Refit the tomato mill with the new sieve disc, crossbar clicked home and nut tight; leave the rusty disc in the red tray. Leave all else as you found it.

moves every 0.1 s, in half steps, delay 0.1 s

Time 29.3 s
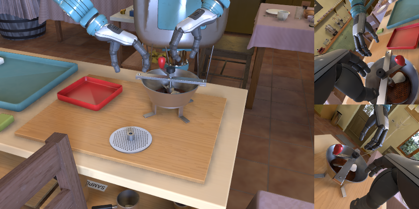C532 R485593448522598497595478478074t515502624i521591625m504591625e415540512 L521585455491600496589510545042t515482624i521425626m504425625e613532494

R492508504495472496500 L453508503497524500500
R495506504498480499500 L472504502499516502500
R499502502500490500500 L489502502
L497502500500502500500
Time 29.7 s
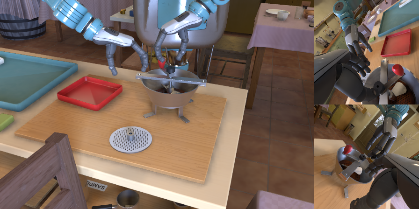C532 R484594449524597498597476494074t515502624i521591625m504591625e417542510 L514586455490599497594511533042t515482624i521425626m504425625e607534493

hold
L500500500
hold
hold
R506512502 L504502501
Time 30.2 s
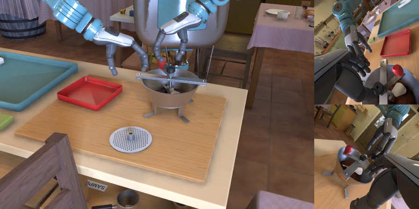C532 R484594449524597498597476494074t515502624i521591625m504591625e417542510 L514586455490599497594510533042t515482624i521425626m504425625e607534493

R513528502 L506506499
R524552500e517518490 L507518500500502500500
R536570499e525528486 L507530500t500497501i500503500m500502501
R541580498500502500500e533538485 L504540501t500495501i500506500m500504501
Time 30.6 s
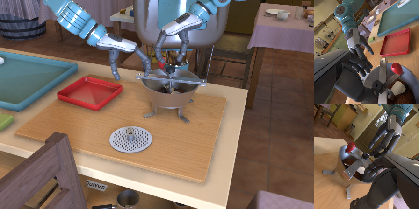C532 R488602449524597499597476493074t515502624i521591625m504591625e420546508 L515588455490599497594510532042t515482624i521425626m504425625e608536493

R537578497e535540486 L500546500t500495500m500505500
R527560497e529532491 L498538499t500494500i500506500m500506500
R517544500498500499500e521524495 L500532500t500494500i500506500m500506500
R508528499 L500516500t500495500i500506500m500505500
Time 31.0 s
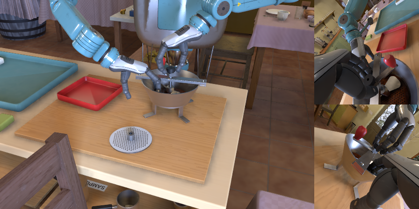C532 R495616449524597499597476493074t515502624i521591625m504591625e427553506 L515597455490599497594510532029t515476625i521432626m504431626e607541494

R503520500 Lt500495500i500506500m500506500
R498518499 Lt500495500i500506500m500506500
R497520500 Lt500495500i500506500m500506500
R496522502 Lt500494500i500501500m500506500
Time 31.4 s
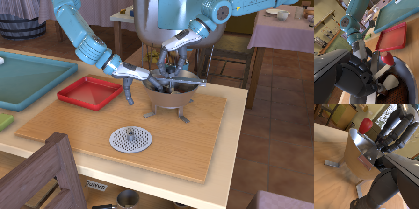C532 R496619449526597497596474493074t515502624i521591625m505592624e428555506 L515598456490599496594510532017t515470625i521438626m504438626e607541494

R499524502 Lt500497499i500504499m500501499
R499522502m499499502 Lt501491497i500508497m500502498
Rm499498502 Lt501485495i499512496m500505497
L501494498t502482494i499514495m500507497
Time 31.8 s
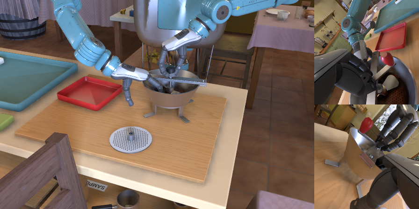C532 R495620449527596497596472493075t515502624i521592625m505593624e428556507 L515598456490599497594510532014t515468625i522439626m504439625e607541494

Ri500498500m498498503 L502484497
Rm498497503 L501474496
L501468496
L501468498
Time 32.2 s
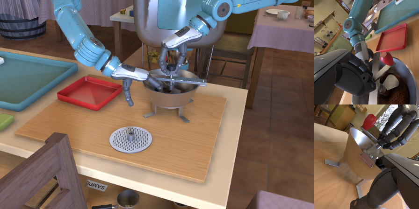C532 R496620448528596497596472493076t515502624i521592625m503595625e428556507 L515595456490599497594510532013t515468624i521440626m504440625e608539494

Rm500493502 L501472498
Rm500492502 L500474497
Rm500491502 L500466497
Rm500490501 L501474498
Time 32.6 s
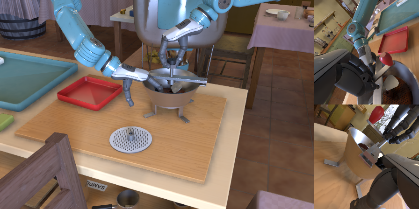C532 R496620448528596497596472493077t515502624i521591625m503596626e428556507 L515589455490599497594511532011t515466624i521441625m504439625e608536493

R496518505i500499501m501489501 L501478498e502482497
R496502505m501488501 L498476499e504478498
R494480505 L500468497
R484448501m501489500 L500464500
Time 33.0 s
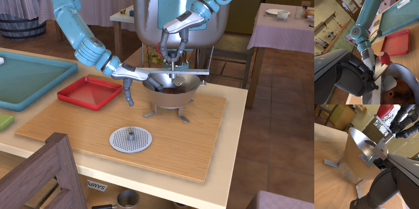C532 R496619449527596497596473493074t515502624i521591626m504591626e426555507 L516584455490599497594510532011t515466624i521442625m504440625e609532493

R478420499t500504500i500500499m500496499e470452503 L499464502
R472416497t500509500i500495499m500497499e470450503 L500474500
R470426498t500513500i500491499m500493499 L500484500
R478450499t500512500i500488500m500494499
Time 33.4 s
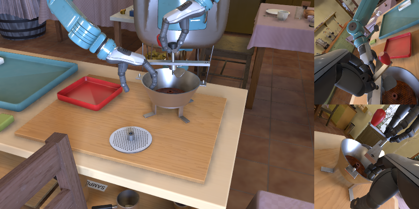C532 R491604449524597498597475493062t515508624i521587625m504582626e420545508 L516578455490599496594510532011t515466624i521442625m504440625e609530493

R491472499t500512500i500487500m500495500
R498490499t500503500i500495500m500495500
Rt500502500i500495500m500495500
R500500500t500502500i500497500
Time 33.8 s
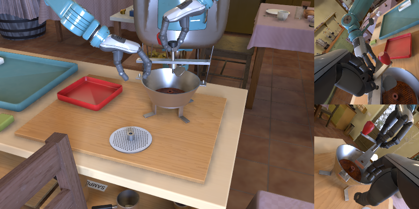C532 R488598448524597498597476493042t515518624i521575625m504575625e419544508 L516577455490599497594510532011t515466624i521442625m504440625e609529493

Rt500503500m500500499
Rt500501500m500499500 L503498500t501485495i499509497
R500496500t500502500i500498500m500499500 L512498497t501487496i499508497
R500490500t500508499i500495499m500496500 L528498496t501488496
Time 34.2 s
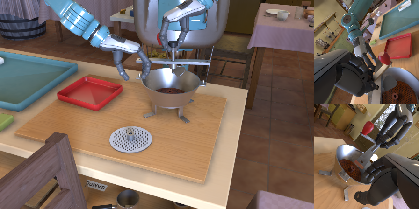C532 R488598448524597498597476493037t515520624i521572625m504573625e419544508 L516577455490599497594510532011t515466624i521442625m504440625e610530493

R502486501t500502500i500499500m500500501 L554500490t501489497i499507498m501506498
R508486503500504503500t500499500i500502500m500501500 L581500484m501505498
R523492506503512507500 L597498482t501490497
R540498509505520511500m500501500 L604498479e568504532
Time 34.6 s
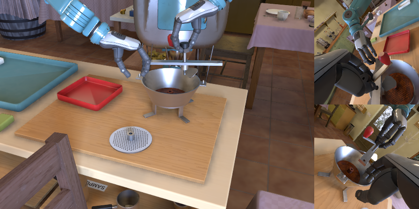C532 R489595449523597498597477491034t515523624i521571625m504572625e419542508 L529577452490599496594511532011t515467624i521442625m504440625e621531497

R559502513505526514500 L607498479i500506498e564502534
R574510517504530515500 L605498475502500501500e555504533
R580528519504532515500 L595500468503500502500
R579544518505532514500t500503500i500498500m500497500 L578498460505500504500
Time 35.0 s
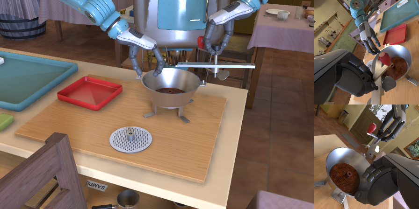C532 R502597452512599498595488471036t515521624i521572625m504573625e423537504 L551577447489599497594511532011t515467624i521442625m504440625e633533504

R565560515505532514500t500505500i500496500m500495500e551494460 L548498458506502505500
R551568512505530514500m500495500e552508466 L521500458505502506500t501490497
R530560507503522510500t500504500i500496500m500495500e540520479 L504498464504500505500
R513546502501516506500t500503500i500496500m500495500e524524490 L499498474503500502500
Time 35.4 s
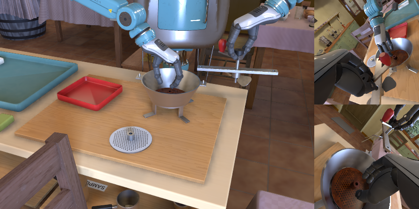C532 R515610455502600500588498452028t515526624i521569625m504568625e433538497 L560577439485599501594514532011t515467624i521442625m504440625e630535502

R503530502t500503500i500496500m500495500 L497498488
R500516500t500504500i500496500m500495500
Ri500496500m500495500
R500502500502500501500t499504500i500496500m500495500 L500498500
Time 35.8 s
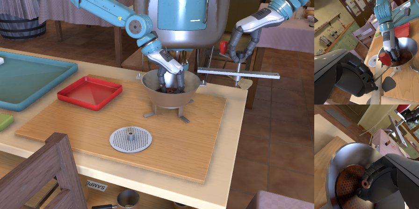C532 R516615455500600500585500447018t516530624i521564625m504562625e434541496 L560577436484599502594514532011t515467624i521442625m504440625e628535501

Rt499504500i500496500m500495500
Rt500499500i500496500m500494500
Rt500502499i500499499m500499499
Rt501507498i500497499m500499498 L500498500502500501500
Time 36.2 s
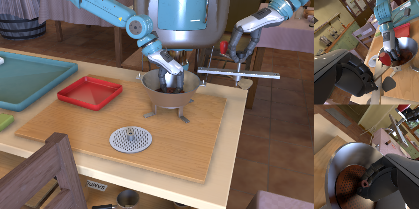C532 R516615455500600501585500447014t515531625i521561626m504558626e435541496 L560577436485599502594514532011t515467624i521442625m504440625e628535501

Rt501512497i500496498m500499498
Rm500497498
R500496500t500506499m500497499
R500486500i499496499
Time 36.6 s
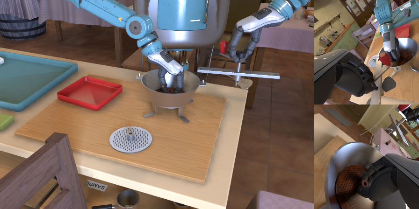C532 R516616455500600501585501447011t516533624i522561625m504558625e434541496 L560577436484599503594514532011t515467624i521442625m504440625e627535501

R500470500
R497444500t500506498
R490418503
R471406509500502500500
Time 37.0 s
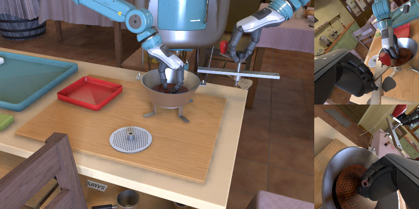C532 R515607455500600501585501447012t516533624i521561625m504558625e432535497 L560577436484599503594514532011t515467624i521442625m504440625e627535501

R449408515e445448532
R426430523500502500500t500507498i500495499e434454546
R409456530500502500500t500508498
R400480532500504500500t500509498i500494498m501497499
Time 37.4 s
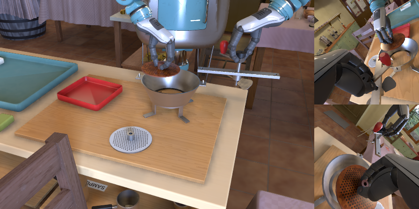C532 R503590459500600500584500446012t516533624i521561625m504558625e418526507 L560577436484599503594514532011t515467624i521442625m504440625e627535501

R399494530
R399510530502504501500
R399524530t500509497m500496498
R403544528502502501500t500505498i499496499m500497499
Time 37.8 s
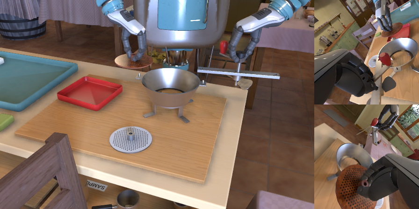C532 R482590465500600500582500443011t516533624i521560625m504558625e405527524 L560577436484599503594514532011t515467624i521442625m504440625e627535501

R408560527500502500500
R414570527500504500500
R418574524
R424580524502502501500
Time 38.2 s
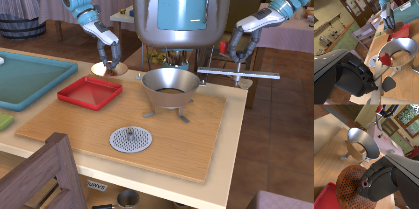C532 R462603471500600500581500442012t515532624i521561625m504558625e399530537 L560577436484599503594514532011t515467624i521442625m504440625e627535501

R429584520502502501500
R447578516500504500500
R466568510t500505499i500497499m500498499 Lt502490497i499505498
R485550504t500502500i500499500m500499500e505508486
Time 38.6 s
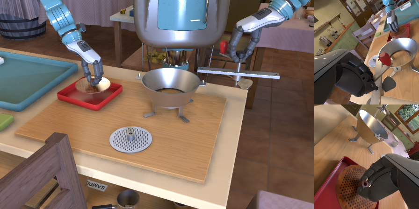C532 R449620475500600500580500440012t515532624i521561625m504558625e398534539 L560577436484599503594514532011t515467624i521442625m504440625e627535501

R496532502t500499500i500501500m500501500
R501514498t500499500i500502500m500502500
Rt500498500i500502500m500502500
Rt500498500i500503500m500503500
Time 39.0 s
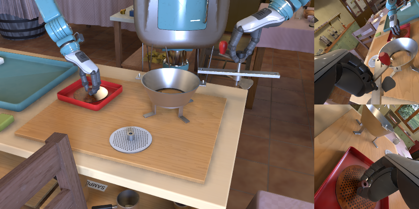C532 R448626475500600500580500440015t515530624i521562625m504559626e399534537 L560577436484599503594514532011t516467624i521441625m504440625e627535501

Rt500494500i500505500m500507500
Ri500506500m500509500
hold
hold
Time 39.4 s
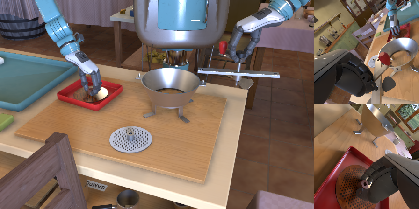C532 R448626475500600500580500440027t515525624i521568625m504567626e399534537 L560577436484599503594514532011t516467624i521441625m504440625e627535501

R500490500
R502476497500502500500 Lt500492498
R509462484500508500500 Li500505499
R519456467500514500500
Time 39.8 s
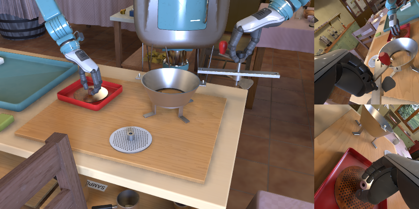C532 R449622475500600500579500439030t515525624i521569625m504569626e399533538 L560577436484599503594514532012t516467624i521441625m504440625e627535501

R536466444500520500500 Lt500492498i500504499
R547482425500524500500
R555494414500526500500
R557498411500528500500 Lt500492498
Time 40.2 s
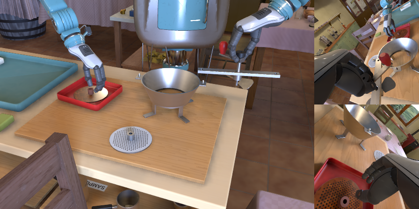C532 R457616462500600500569500428030t515525624i521569625m504569626e403534527 L560577436484599503594514532012t515468624i521442626m504440625e627535501

R557500411500528500500e552510419
R555500411499528502500
R556498410497528500500
R556502412498528499500
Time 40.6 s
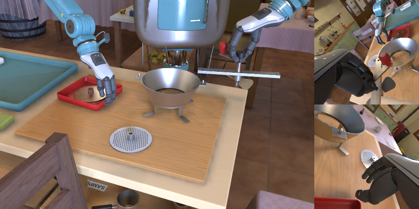C532 R469616442499600501554501416030t515525624i521569625m504569626e415537510 L560577436484599503594514532012t515468624i521442626m504440625e628535501

R556504412498528499500
R556506412500528500500
R553512417500528500500
R547514425499526502500
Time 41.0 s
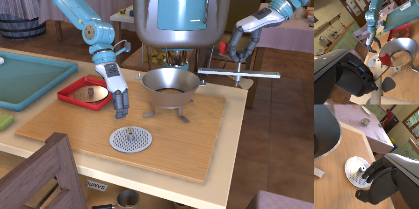C532 R481617424500600501536501407030t515525624i521569625m504569626e432542498 L560577436484599503594514532012t515468624i521442626m504440625e628535501

R533512445499520502500
R520508465498514499500e547506480
R508506486498508499500
R501502496
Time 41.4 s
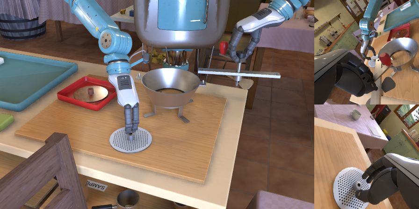C532 R487619413500600500523500403030t515525624i521569625m504569626e443544493 L560577436484599503594514532012t515468624i521442626m504440625e628535501

hold
R500500500
hold
R500506500
R500514500t500503500i500497500m500496500
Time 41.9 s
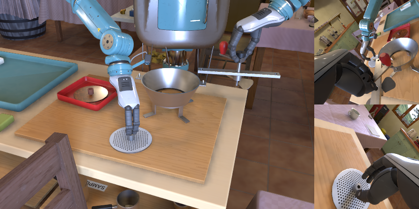C532 R487620413500600500523500403030t515525624i521569625m504569626e443544493 L560577436484599503594514532012t515468624i521442626m504440625e628535501

R500524500t500505500i500495500m500494500
R502530501t500505500m500494500
R500528500t500504500i500495500m500494499
R500518500t500504500i500495500m500494499
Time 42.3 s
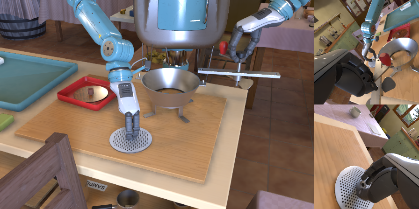C532 R487625413500600500523500403019t515529624i521564625m504563626e446547493 L560577436484599503594514532012t515468624i521442626m504440625e628535501

R500510500i500495500m500494500
Rt500504500i500495500m500498500
Rt500501500i500499500
Rt500505499i500498499
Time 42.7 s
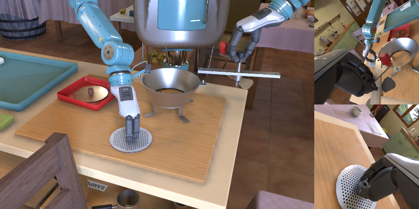C532 R487626413500600500523500403014t515531625i521560626m504559626e446548493 L560577436484599503594514532012t515468624i521442626m504440625e628535501

Rt500509497i500495498m501497498
Rt500508498i500496499m500498499
Rt500508498i500495499m500496499
Rt500507498
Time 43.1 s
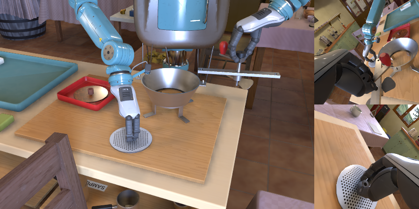C532 R487626413500600500523500403013t515532624i522560626m504559625e446548493 L560577436484599503594514532012t515468624i521442626m504440625e628535501

R500498500
R500486500
R500470500
R500442500
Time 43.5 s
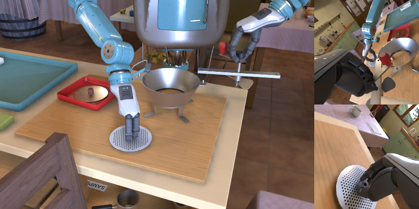C532 R487624413500600500523500403012t515532624i522559626m504559626e445547493 L560577436484599503594514532012t515468624i521442626m504440625e628535501

R502416501
R504398505500498500500t501509498i499495498e468442499
R511394513500492500500i499494498m501496498e469438502
R522400531502484501500t501511497e467444508
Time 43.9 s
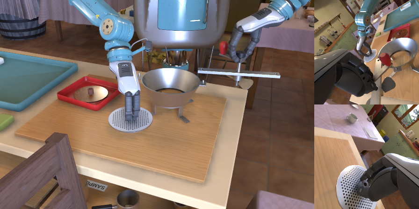C532 R488604414500600499525499403012t515532624i521559625m504559626e438536493 L560577436484599503594514532012t515468624i521442626m504440625e628535501

R534412549502478501500e466454513
R543438563501472498500e467468515
R550464574501470498500m500495498e476480512
R554486579502470501500e483490510
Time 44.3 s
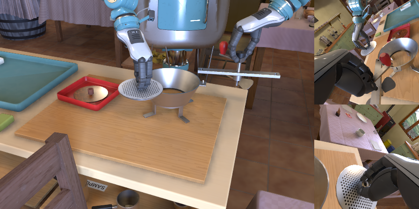C532 R497590427500600500542500409012t515532624i521559625m504559625e432529496 L560577436484599503594514532012t515468624i521442626m504440625e627535501

R554496579502470501500e487496508
R553510580503470500500e491504506
R554516579501470498500e495506504
R550530574500470500500
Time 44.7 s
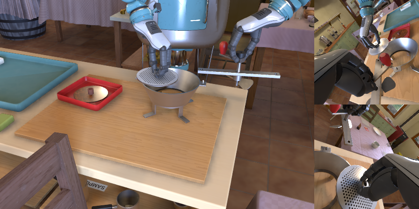C532 R508591444500600500561500421012t515532624i521559625m504559625e430529497 L560577436484599503594514532012t515468624i521442626m504440625e627535501

R545538565500472500500
R534536549501478498500
R519524531501484498500
R509512514
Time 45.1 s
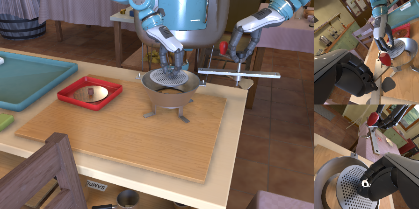C532 R515598454500600500574500432012t515532624i521559625m504559625e431533497 L560577436484599503594514532012t515468624i521442626m504440625e627535501

hold
R500500500
hold
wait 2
R500510500
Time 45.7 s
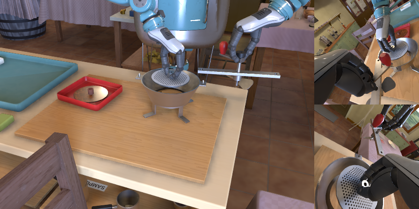C532 R516599455500600500574500433012t515532624i521559625m504559625e431533497 L560577436484599503594514532012t515468624i521442626m504440625e627535501

R500524500
R500546500498500499500
R500560500
R499560502
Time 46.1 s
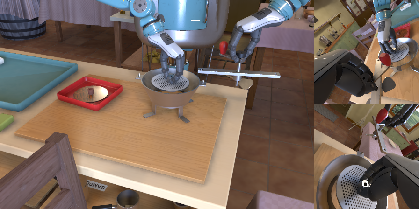C532 R516606455501600500574499433012t515532624i521559625m504559625e432538497 L560577436484599503594514532012t515468624i521442626m504440625e627535501

R502552501t501508498i499495498m500496498e507524500
R500534500t500503499i500498499m500499499
R500516500t500499500i500501500m500501500
R500504500498500499500t500499500i500501500m500502500
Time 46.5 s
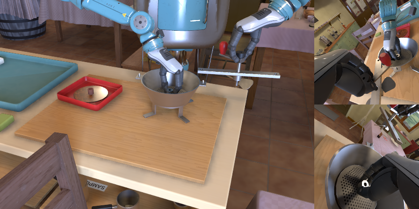C532 R516615455501600499574499433013t515532624i521560625m504559625e434542497 L560577436484599503594514532012t515468624i521442626m504440625e628535501

Rt500498500i500502500m500502500
Rt500498500i500503500m500502500
R500498500t500495500i500507500m500507500
R497486500t500490500i500511500m500512500 L493498503
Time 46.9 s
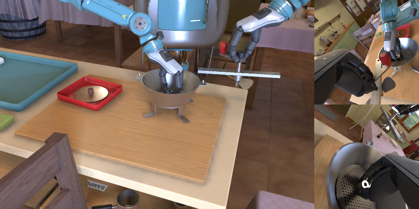C532 R516615455501600499574498433018t515529624i521562625m504562625e434543497 L560577436484599503594514532012t515468624i521442626m504440625e628535501

R494470501500498500500t500489500i500512500m500512500 L485498507
R483444503500496500500t500493500 L467498515
R466422505502492501500 L449500522502500501500
R441416509502490501500t500499500 L430498531503500502500e483494490
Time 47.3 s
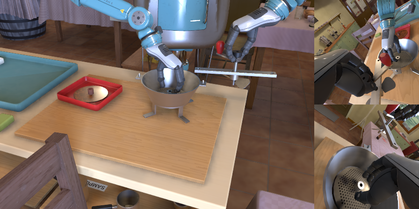C532 R513607455501600499576498435041t515519624i521575625m504574625e429536499 L555577438484599503594514532012t515468624i521442626m504440625e626535500

R422426512502488501500 L420500536503500502500e476492485
R412450513502486501500 L416504538e472496484
R409474513502484501500 L416512538504502501500e466502485
R408492515502484501500 L417522536e460506483
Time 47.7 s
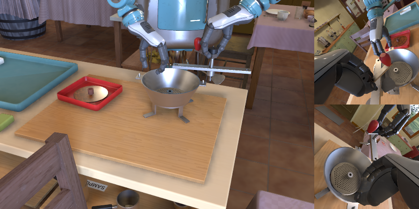C532 R497593458501600499581499442042t515518624i521576625m504575625e415527509 L538578446483598505594514532012t515468624i521442626m504440625e620534497

R408498515502486501500 L417530536503500502500e457510484
R412500513502486501500 L421532534503500502500
R422500512502486501500 L430528531
R443502508500488500500 L449522522502500501500
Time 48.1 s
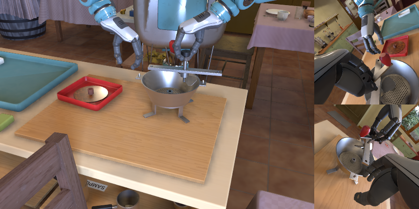C532 R478593461500600500587500451042t515518624i521576625m504575625e406527521 L521585453482598508594514532012t515468624i521442626m504440625e611537494

R465500504499492502500 L469512515
R483500503 L486504505
hold
R500500500
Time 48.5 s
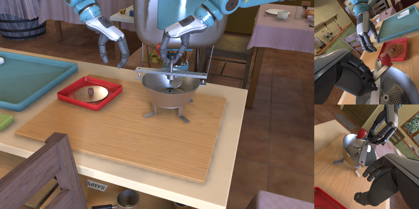C532 R471593462500600500589500455042t515518624i521576625m504575625e404528524 L515587456482598508594515532012t515468624i521442626m504440625e609538494

hold
hold
hold
hold
